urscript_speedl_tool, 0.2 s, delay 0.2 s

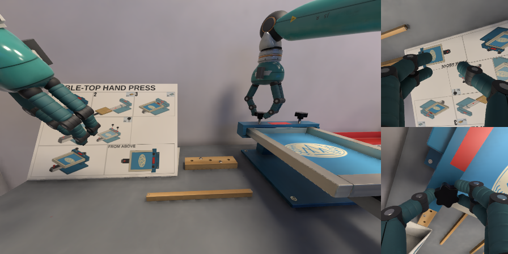R 230 75 414, -1 100 0, 56 1 -83, 26, tips 0 -20 145, 12 21 146, -12 25 146. L -211 74 219, 9 88 46, -95 -7 31, 34, tips 0 26 145, 12 -25 146, -12 -25 146. Base. Camera 1070, 0 29 96, 100 0 0

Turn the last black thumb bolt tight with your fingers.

speedl(in_tool([0.006, 0.002, 0.000, 0.00, -0.01, 2.23]), a=5) # right
rq_move(233) # right
set_thumb([0.000, 0.000, 0.000]) # right
set_index([0.000, 0.000, 0.000]) # right
set_middle([0.000, 0.000, 0.000]) # right
speedl(in_tool([0.000, 0.000, 0.000, 0.00, 0.00, 0.00]), a=5) # left
rq_move(186) # left
set_thumb([0.000, 0.000, 0.000]) # left
set_index([0.000, 0.000, 0.000]) # left
set_middle([0.000, 0.000, 0.000]) # left
set_base([0.000, 0.000, 0.00])
